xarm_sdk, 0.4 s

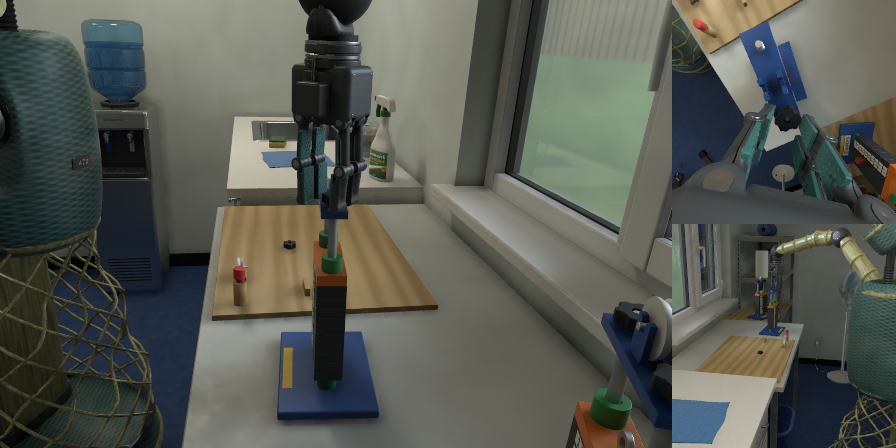R 908 -394 316, 1 0 -100, 95 -31 1, 35. Base. Camera 1065 -972 494, -23 91 -35, 97 26 4
arm.set_servo_cartesian([908.5, -394.5, 316.2, 179.7, 0.1, 71.9])
arm.set_gripper_position(263)
base.move(0.0, 0.0, 0.0)

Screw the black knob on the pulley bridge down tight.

arm.set_servo_cartesian([922.9, -393.1, 314.5, 179.8, 0.1, 124.2])
arm.set_gripper_position(262)
